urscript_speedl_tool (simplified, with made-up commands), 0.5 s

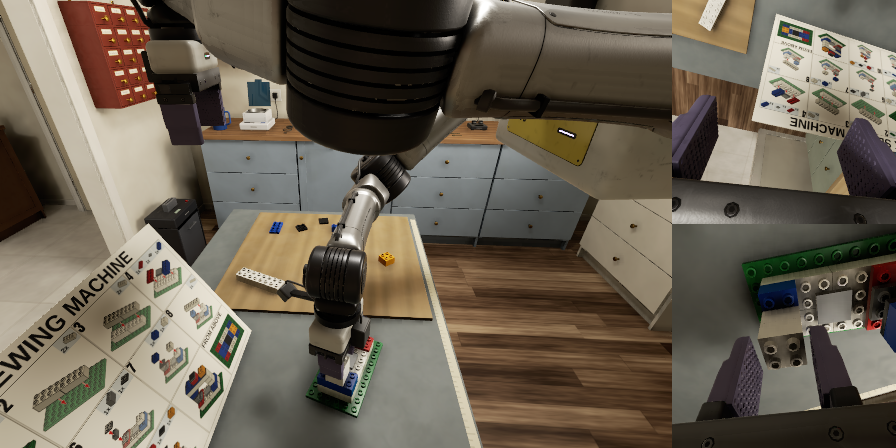R 1 455 350, 0 100 0, 38 0 92, 40. L -191 107 461, 0 100 0, 3 0 -100, 94. Base. Camera 549, 0 50 87, 100 0 0

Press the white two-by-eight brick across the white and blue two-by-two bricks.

right: speedl(in_tool([0.129, 0.086, -0.052, 0.00, 0.00, 0.01]), a=5)
right: rq_move(132)
left: speedl(in_tool([0.000, 0.000, 0.000, 0.00, 0.00, 0.00]), a=5)
left: rq_move(0)
set_base([0.000, 0.000, 0.000])
